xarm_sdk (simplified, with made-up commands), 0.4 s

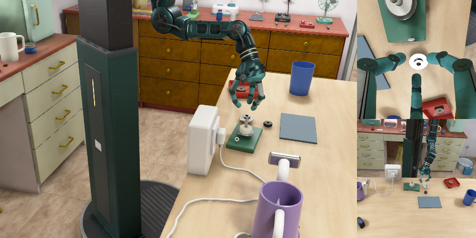R 220 -352 91, 1 0 -100, 6 100 0, 40, tips 0 -29 152, 24 14 153, -25 14 153. Base. Camera -716 -1134 638, 56 69 -46, 78 -62 2
arm.set_servo_cartesian([220.2, -351.9, 90.7, -179.8, 0.4, 176.7])
arm.set_gripper_position(232)
arm.move_thumb(0.0, -29.1, 152.4)
arm.move_index(24.4, 14.1, 152.6)
arm.move_middle(-24.5, 14.1, 152.6)
base.move(0.0, 0.0, 0.0)

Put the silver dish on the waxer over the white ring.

arm.set_servo_cartesian([237.4, -338.8, 83.7, -179.8, 0.3, 176.7])
arm.set_gripper_position(300)
arm.move_thumb(0.0, -36.3, 152.4)
arm.move_index(32.1, 18.5, 152.7)
arm.move_middle(-32.1, 18.5, 152.8)
base.move(0.1, 0.0, 0.0)
